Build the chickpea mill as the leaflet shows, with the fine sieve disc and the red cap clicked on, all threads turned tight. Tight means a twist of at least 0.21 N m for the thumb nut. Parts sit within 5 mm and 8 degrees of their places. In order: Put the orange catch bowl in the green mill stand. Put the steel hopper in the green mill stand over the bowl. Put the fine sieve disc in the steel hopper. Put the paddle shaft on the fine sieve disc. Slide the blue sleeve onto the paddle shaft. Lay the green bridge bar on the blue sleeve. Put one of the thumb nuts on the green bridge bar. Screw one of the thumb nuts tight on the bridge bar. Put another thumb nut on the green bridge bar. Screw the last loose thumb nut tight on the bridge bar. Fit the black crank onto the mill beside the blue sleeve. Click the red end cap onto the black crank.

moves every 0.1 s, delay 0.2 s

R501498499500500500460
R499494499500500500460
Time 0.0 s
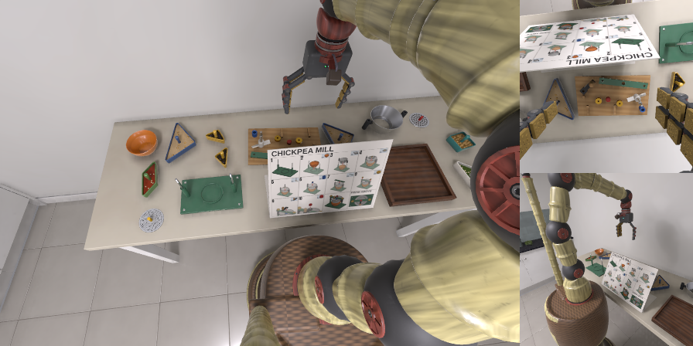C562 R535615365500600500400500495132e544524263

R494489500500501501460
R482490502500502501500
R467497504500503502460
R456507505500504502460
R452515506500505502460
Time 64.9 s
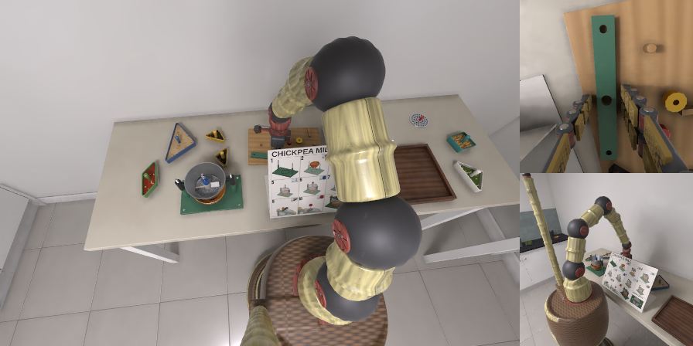C562 R516708384500600500511500599044e530556321

hold
hold
hold
hold
hold
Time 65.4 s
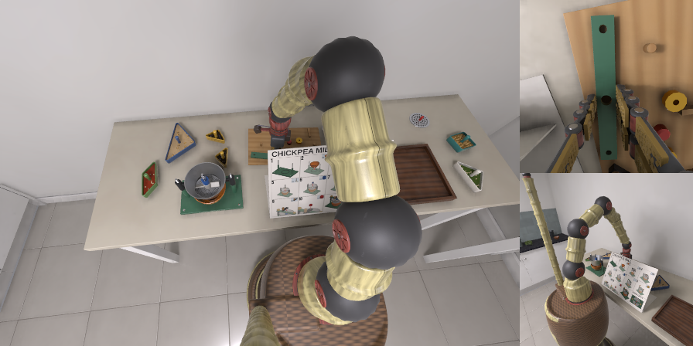C562 R516708384500600500511500599028e530556321

R501497499
R501489499
R501479499
R501464499
R499453499
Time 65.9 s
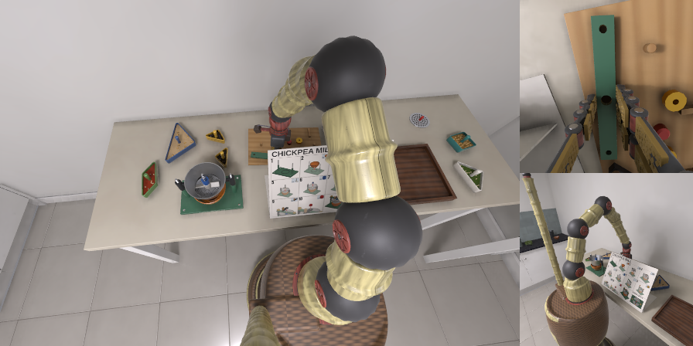C562 R516707384500600500511500599027e530555320

R490450497
R478455494500499500500
R464465492500497500500
R455472490500496500500
R451478489500496500500
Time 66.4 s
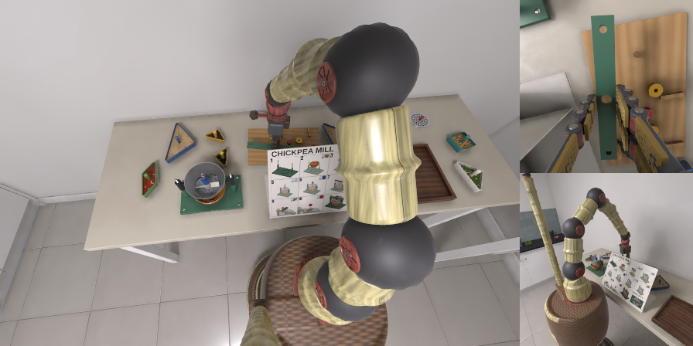C562 R512687383500600500511500599027e530545308

R450479488500496501500
R451481486499496501500
R452481484499496501500
R452481481500496501500
R454480477500496501500
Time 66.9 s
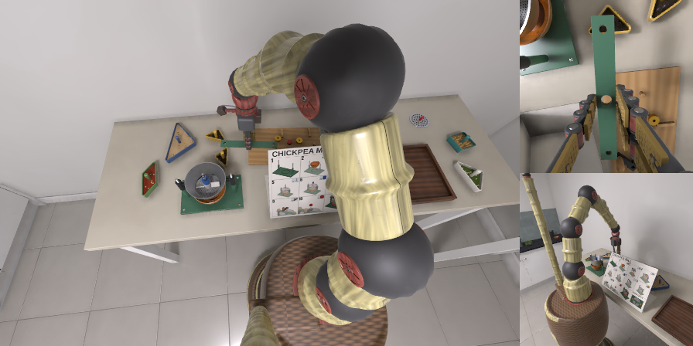C562 R485673377501600501503499600027e522541301

R457480472500496502500
R461480467500496502500
R468481460500496501500
R475482455499496501500
R481485453499496501500
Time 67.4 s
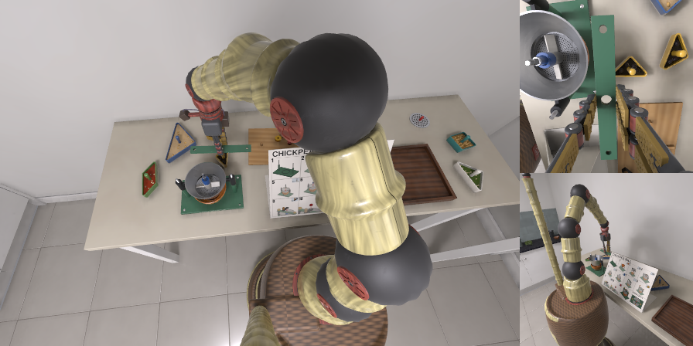C562 R461664364500600501496499600027e515538292

R484488457499497501500
R489495467499498500500
R494501479499499500500
R498502490
hold
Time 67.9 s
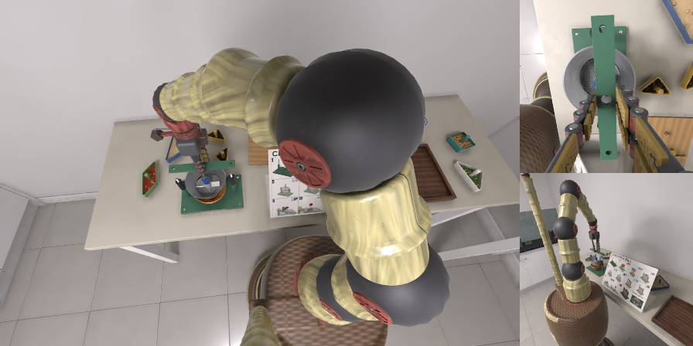C562 R450658343499600501489499599027e516534281

hold
hold
R502503499
R502509499500500499500
R502511499
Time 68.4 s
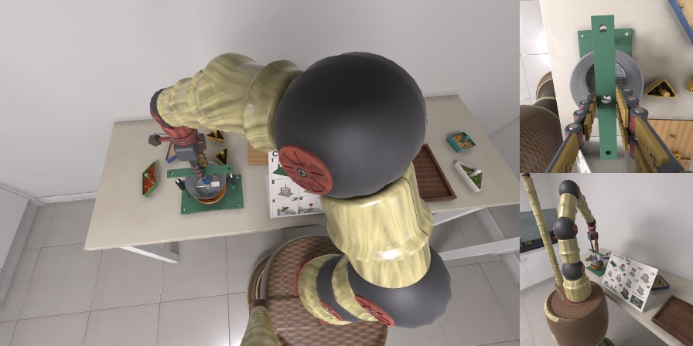C562 R449659340499600500489500599027e516534280

R501509500
R501507499
R502507498
R501507498
R501506499
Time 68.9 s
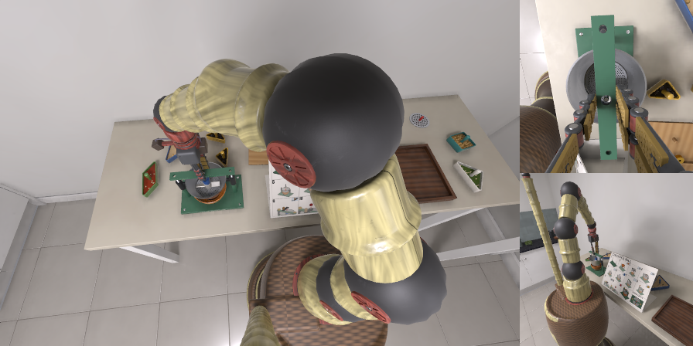C562 R449664340500600500489500599027e513536282

R501504499
R501504499
R501504499
R501505499
R501507499
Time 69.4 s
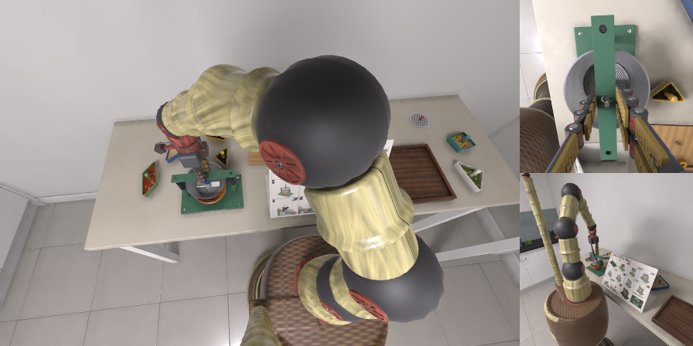C562 R449668340500600500489500599027e512537283

R502508499
R502506499
R501504499
hold
hold
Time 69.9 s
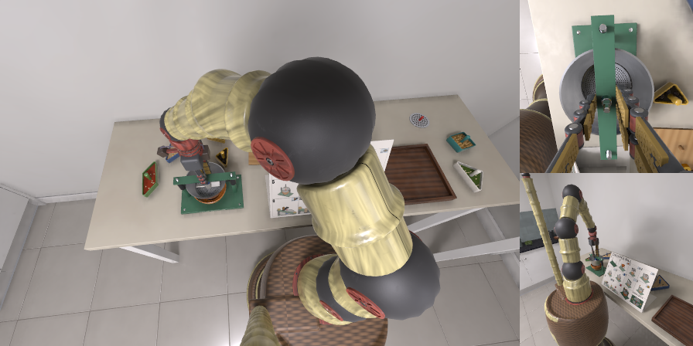C562 R449673340500600500489500599027e510538285

R501500499500500500517
hold
hold
hold
hold
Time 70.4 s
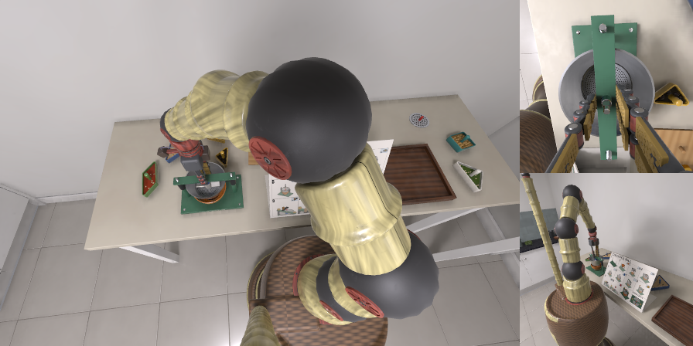C562 R449673341500600500489500599028e509539286

hold
R502496498
R501490499
R501481499
R501468499
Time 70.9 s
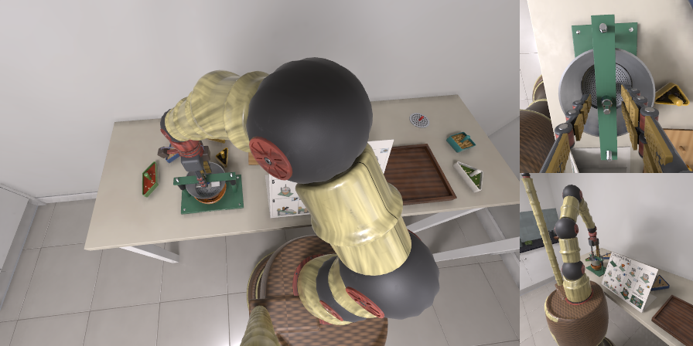C562 R449673340500600500489500599045e510539285

R503460501500499500500
R513468511500494500500
R526484523500490500500
R533500532500488500500
R536509534500486500500
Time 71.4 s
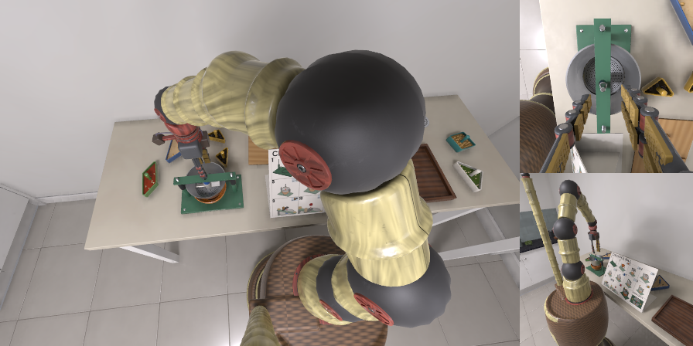C562 R453659344500600501484499599045e516534281

R536514533500485499500
R536515532501486499500
R536515532501486500500
R536516532501486500500
R536517532501486500500
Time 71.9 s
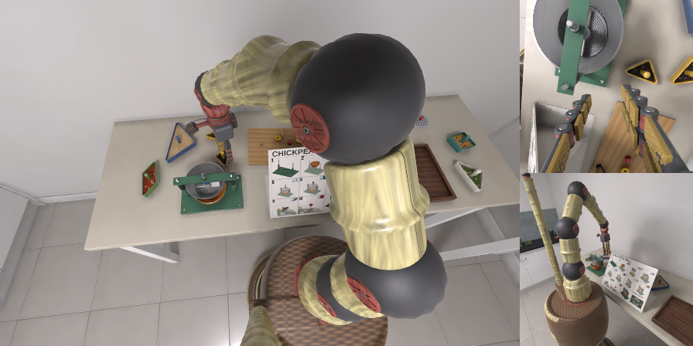C562 R471665362500600500459500591045e520536289

R536518532501486499500
R535517532501486499500
R535517532501486500500
R535517532501486500500
R535518530501487499500
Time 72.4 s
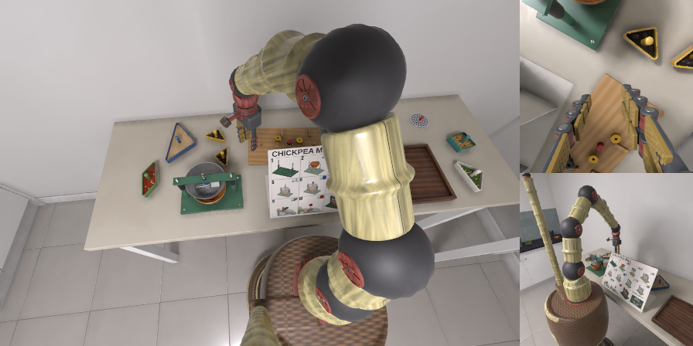C562 R490675379500600500437500577045e523541301

R533519530501487499500
R532520529501487500500
R531521529501488500500
R531521528501488500500
R528522525501489499500
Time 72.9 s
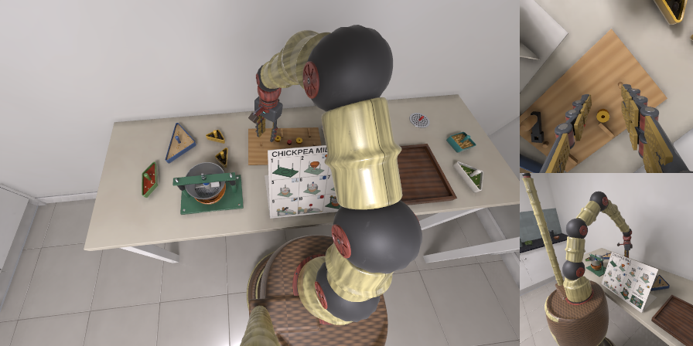C562 R507685396499600500420500560045e528550315

R524523521501491499500
R516520513501494500500
R509514506501497500500
R503506501
hold
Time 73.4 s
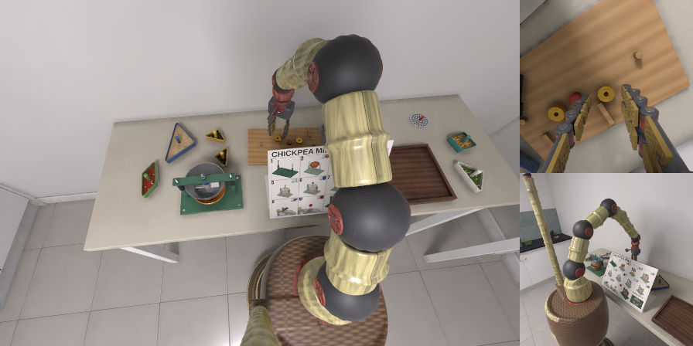C562 R519698407500600499411500546045e532560327

hold
hold
R501504499
R500509499
R500512499
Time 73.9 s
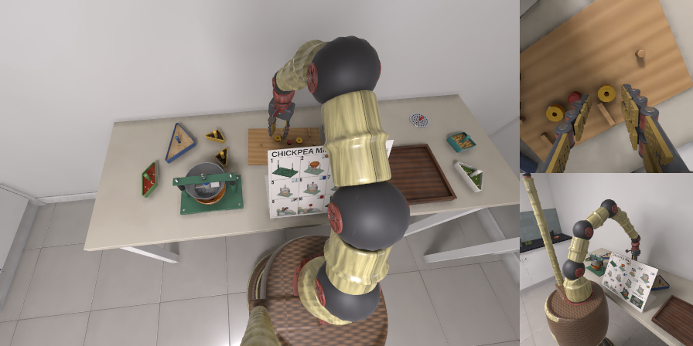C562 R519699408500600500411500546045e532561329

R501511499
R501509499
R501506499
R501503499
hold
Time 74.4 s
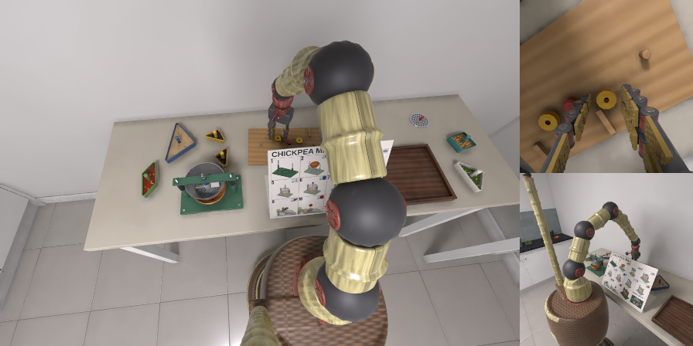C562 R519706407500600500411500546045e532564331

R501498499500499500500
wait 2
R501498499500500500460
R501498499500500500460
R501498499500500500460
hold
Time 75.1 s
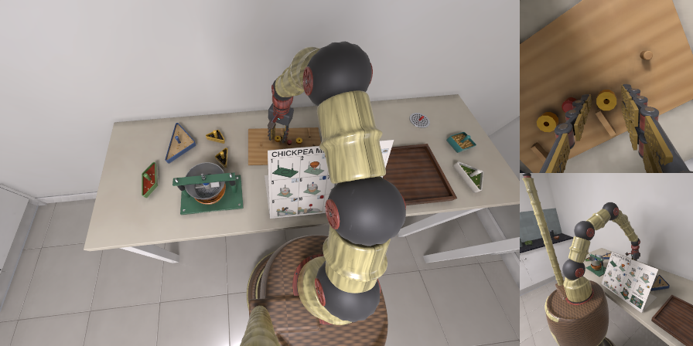C562 R519706407500600500411500545045e532565332

R501499499500500500460
hold
hold
hold
hold
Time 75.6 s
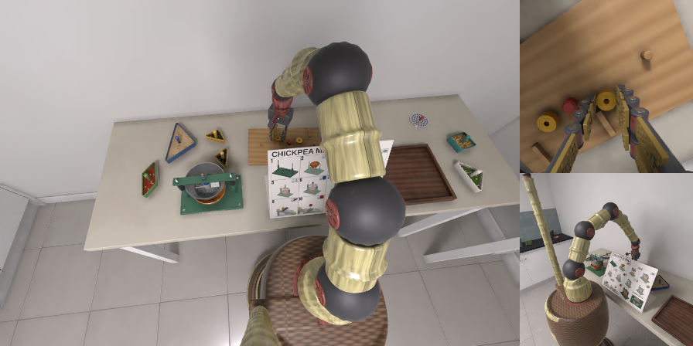C562 R519706407501600500411501545028e531565332

hold
R501497499
R501490499
R500480499
R498467497501496501500
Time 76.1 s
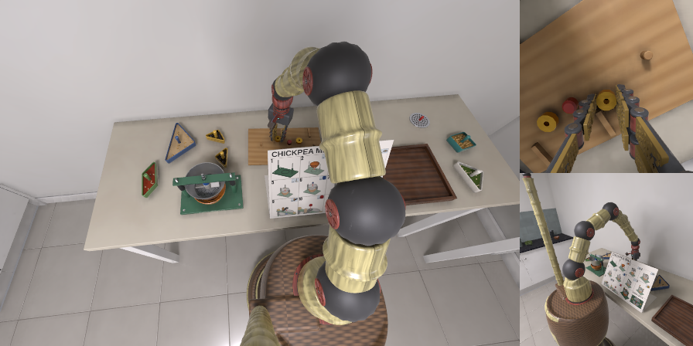C562 R519706407501600500411501545028e531565332

R495461493500489500500
R489465488500479500500
R484475483499469500500
R482482481499465500500
R481484482499464500500
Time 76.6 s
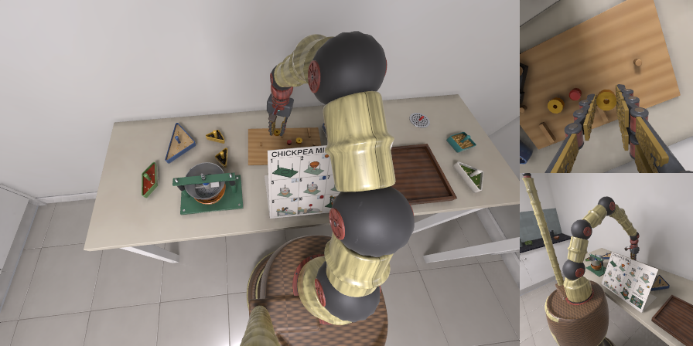C562 R516691405500600501404500529028e531556324

R481486481500465500500
R482486481500465501500
R482488480499464500500
R482488481499464500500
R482488481500464500500
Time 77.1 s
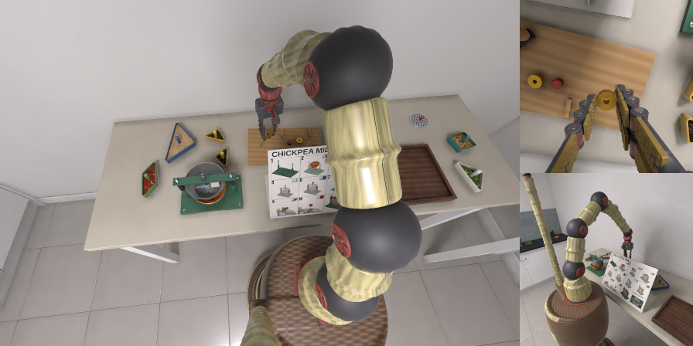C562 R506684395500600501407501464028e528549315

R483488480500464501500
R484488479499465500500
R485488479499465500500
R485487479500464500500
R486488478500464501500
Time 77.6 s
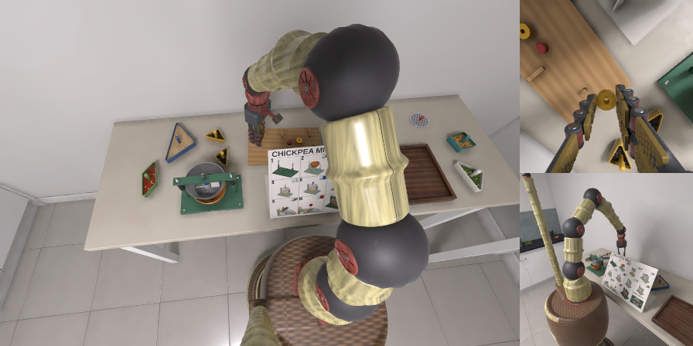C562 R496678385501600500449501414028e525545307

R487488478500464501500
R488488478499465500500
R488488477499465500500
R488488476500464500500
R489488475500464500500
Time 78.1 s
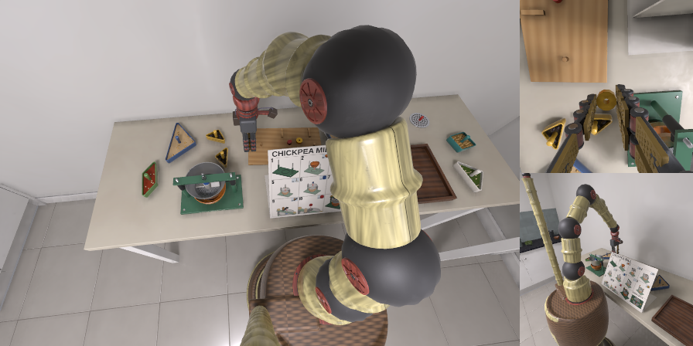C562 R489673375500600501508501400028e523540298

R490487475500464500500
R491488475499464500500
R492488475499465500500
R492488475499465500500
R492488474500464501500
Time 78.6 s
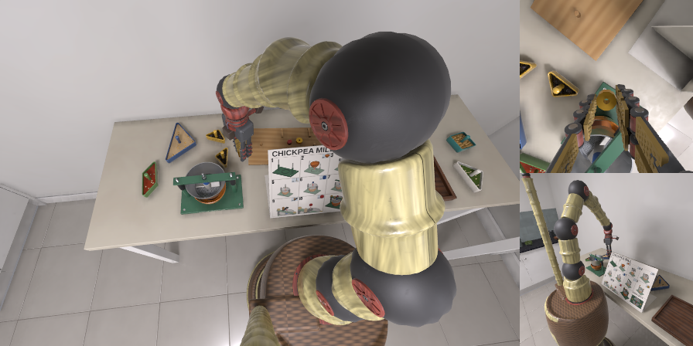C562 R481667361501600501573500432028e524535288

R492489474500464501500
R492489474499464500500
R492491474499465500500
R492493476500467500500
R495497481499474500500
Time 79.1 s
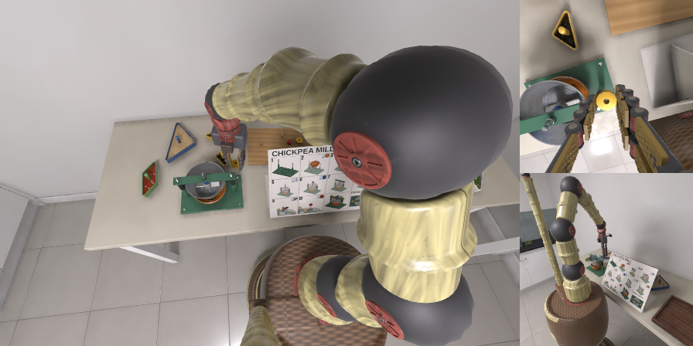C562 R477662349500600502599500485028e527532278

R497499487499482501500
R499500494499491501500
hold
R501498499500500500500
hold
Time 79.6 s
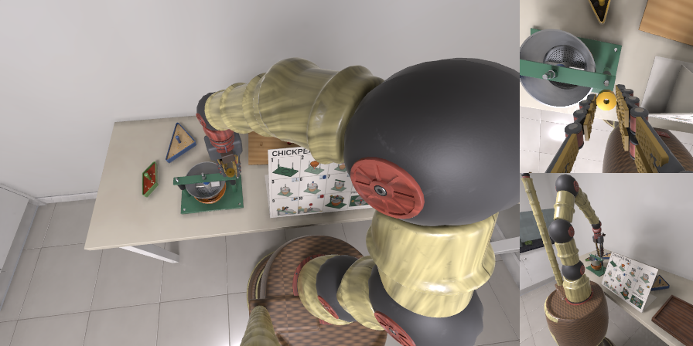C562 R473661340499600501594500533028e528531274

R501499499
R500504503
R499509508
R499510508e490503514
R499508505e491502510
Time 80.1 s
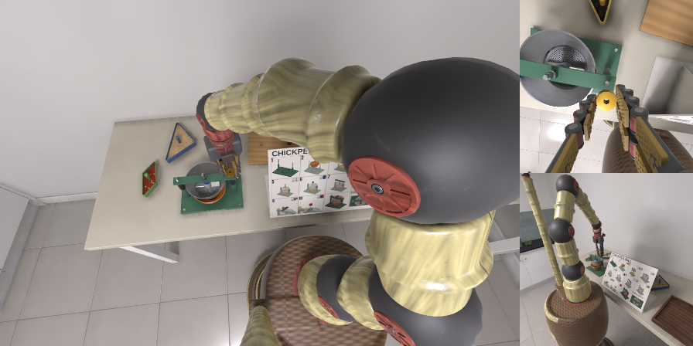C562 R473662341499600501594500533028e527531275

R500506501e494502507
R501505499e495503505
R502504498e496503504
R502504499e496503504
R501504499e495503505
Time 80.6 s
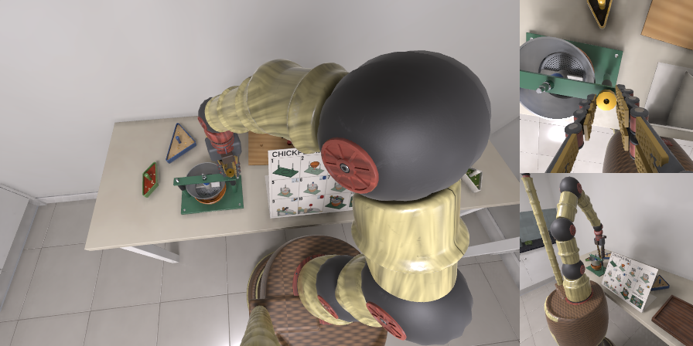C562 R472668343499600501594500533028e524533279

R501504499e495502505
Re496502504
hold
hold
hold
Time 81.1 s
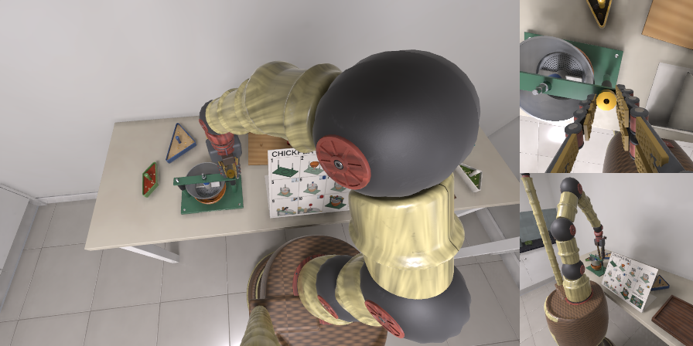C562 R472669343499600501594500533028e523533280

R501502499500511500500
R501502499500525500500
R501502499500539501500
R501502499500549501500
R501502499500554501500
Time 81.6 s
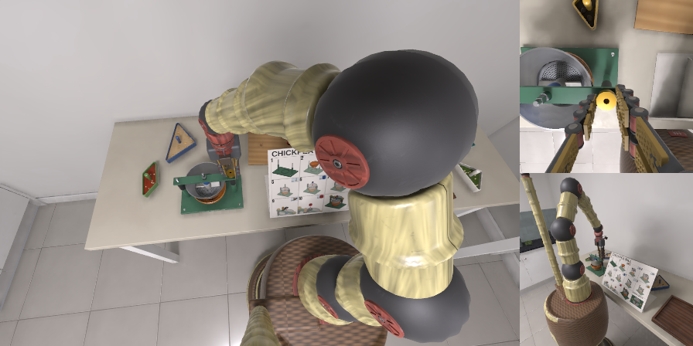C562 R472669344499600501600500509028e523534280

R501502499500555501500
R501502499500555501500
R501502499500555501500
R501502499500556501500
R501502499500556501500
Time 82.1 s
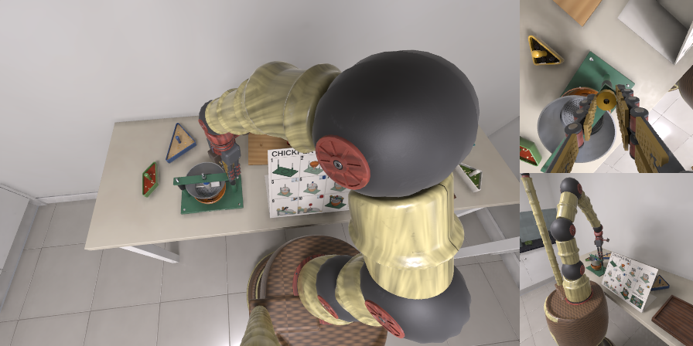C562 R472669344500600501562501422028e523534280

R501502499500555501500
R501502499500555501500
R501502499500555501500
R501502499500555501500
R501502499499556501500
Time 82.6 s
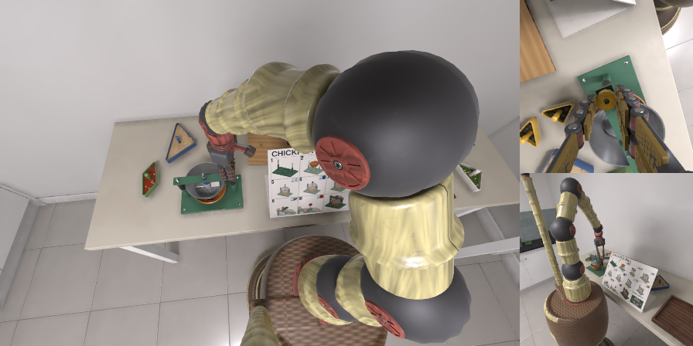C562 R472669344500600501466501406028e523534280

R501502499499556501500
R501502499500555501500
R501501499500555501500
R501501499500556501500
R501501499500556501500
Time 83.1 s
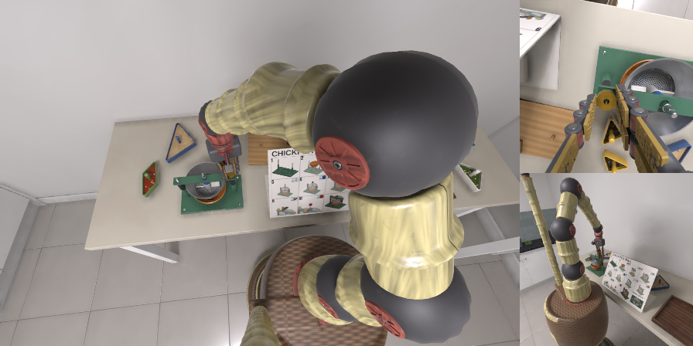C562 R472669344500600501405500469028e523534280

R501501499500555501500
R501501499500555502500
R501501499500555502500
R501501499500556501500
R501501499500556501500
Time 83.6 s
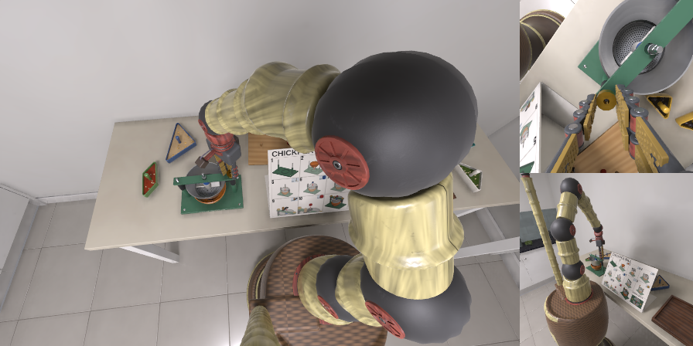C562 R472669343500600501424499565028e523534280

R501501499500555501500
R501501499500555501500
R501501499500554501500
R501501499500544501500
R501501499500532500500
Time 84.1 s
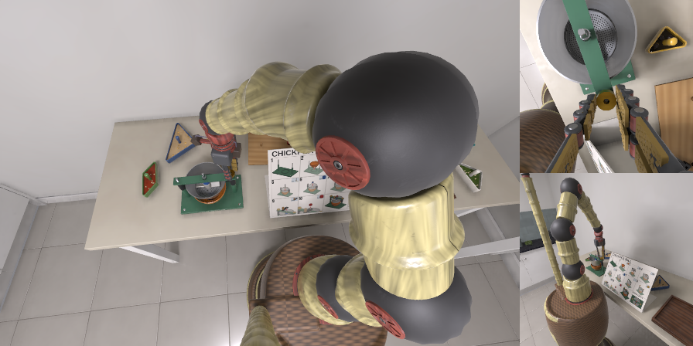C562 R472669343499600501515499599028e523534280

R501501499500518500500
hold
hold
R501501499500500500511
hold
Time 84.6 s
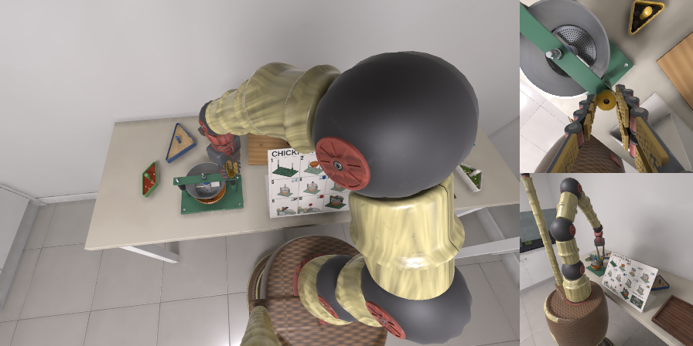C562 R472670343499600501561499579028e523534280

hold
hold
hold
hold
R502498498500498500500
R501498499500489500500
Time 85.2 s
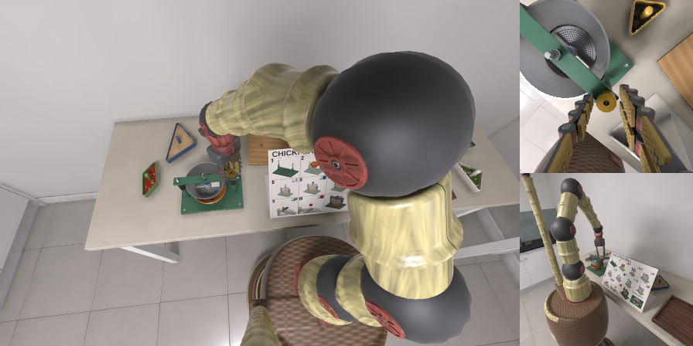C562 R472670343500600501561499580039e523534280

R501498499500477500500
R501498499500462500500
R501498499500450500500
R501498499501445500500
R501499499501444500500
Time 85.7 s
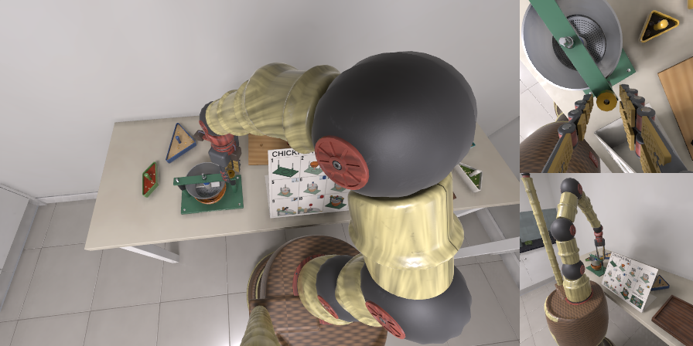C562 R472670343500600501531499595039e523534280

R501499499500445500500
R501498499500445500500
R501498499500444500500
R502498499501444499500
R502499499501445499500
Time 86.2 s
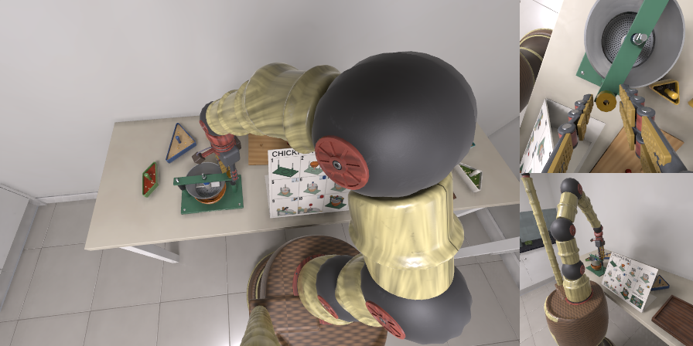C562 R472670343499600501443499582039e523534280

R501499499500445500500
R501498499500444500500
R501498500500444500500
R501498499501444500500
R501499499501445500500
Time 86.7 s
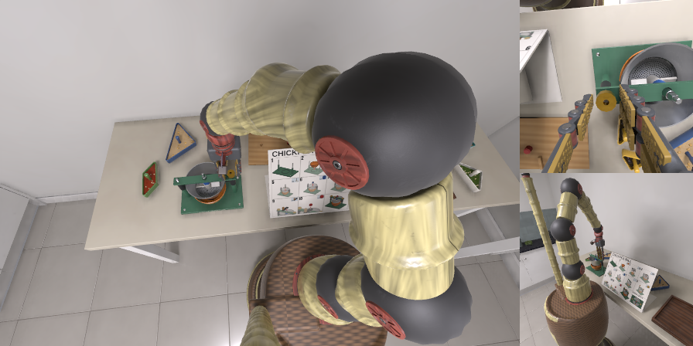C562 R472670343499600501402499482039e524534280

R501498498501445499500
R501498499501444499500
R501498499500444500500
R501499499500445500500
R501499499501445500500
